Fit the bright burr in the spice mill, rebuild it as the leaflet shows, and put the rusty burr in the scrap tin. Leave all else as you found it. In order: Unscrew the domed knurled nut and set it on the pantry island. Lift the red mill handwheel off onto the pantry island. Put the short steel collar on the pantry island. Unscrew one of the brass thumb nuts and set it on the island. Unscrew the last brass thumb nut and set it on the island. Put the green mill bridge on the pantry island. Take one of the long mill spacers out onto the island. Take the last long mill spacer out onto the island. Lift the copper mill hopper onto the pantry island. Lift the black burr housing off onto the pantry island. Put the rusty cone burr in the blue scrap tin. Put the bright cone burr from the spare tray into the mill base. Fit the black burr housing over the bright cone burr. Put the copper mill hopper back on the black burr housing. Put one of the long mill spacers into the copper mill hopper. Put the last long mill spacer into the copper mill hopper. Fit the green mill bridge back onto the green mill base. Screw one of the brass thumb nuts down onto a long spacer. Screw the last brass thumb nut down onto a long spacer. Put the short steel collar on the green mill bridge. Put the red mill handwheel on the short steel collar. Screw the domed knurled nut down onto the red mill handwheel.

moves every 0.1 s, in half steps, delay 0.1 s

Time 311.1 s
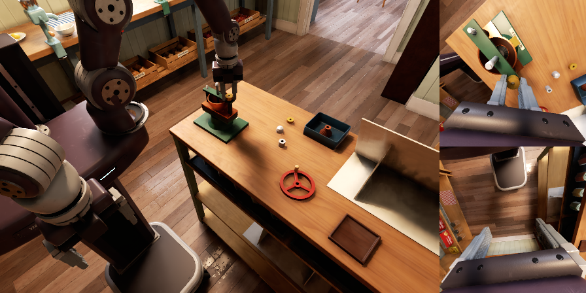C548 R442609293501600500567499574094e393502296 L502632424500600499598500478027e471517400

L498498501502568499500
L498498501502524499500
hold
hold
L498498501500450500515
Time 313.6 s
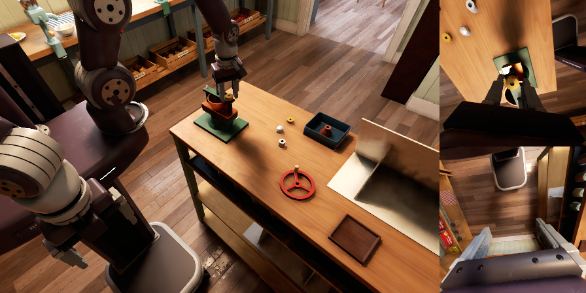C548 R442608293501600500567499574094e393502296 L502632424499600500408499461038e471517400

L497498499502562499500
L496498498500600500500
L496498498500608500500
L496498498500608500500
L496498498501608502500
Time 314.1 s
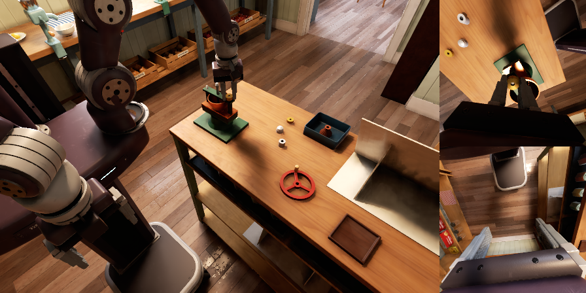C548 R442609293501600500567499574094e393502296 L502633424500600500400500504025e471517400

L496498498501608502500
L496498498501608502500
L496498498501606502500
L496498498501606502500
L496498498501606502500
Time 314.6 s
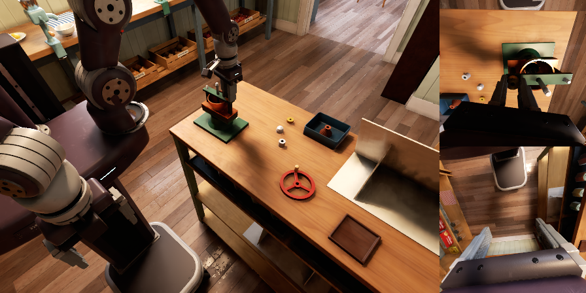C548 R442608294501600500567499574094e393502296 L502633424501600500452501587025e471517400

L496498498503606501500
L494498499503606501500
L494498499503606501500
L494498499503606501500
L494498499503608501500
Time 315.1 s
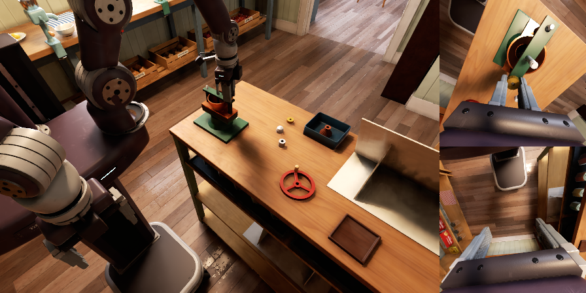C548 R442609293501600500567499574094e393502296 L502633424501600499549500587025e471517400

L496498498501608502500
L496498498501608502500
L496498498503610501500
L496498498502604499500
L496498498500566500500
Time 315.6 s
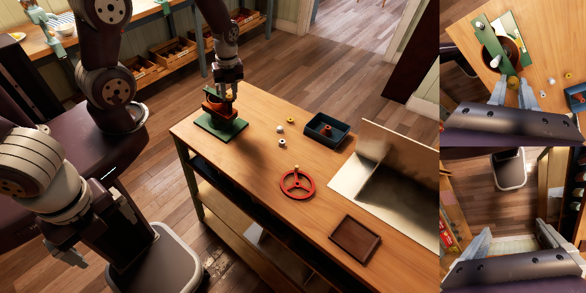C548 R442608294501600500567499574094e393502296 L502633424500600499600500506028e471517400

hold
hold
L497498499500502500500
hold
hold
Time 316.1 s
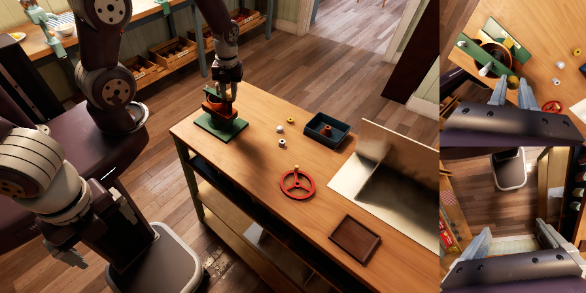C548 R442609293501600500567499574094e393502296 L502633424500600499597500476026e471517400

L497498499500544500500
L497498499500580500500
L496498498500558500500
hold
hold
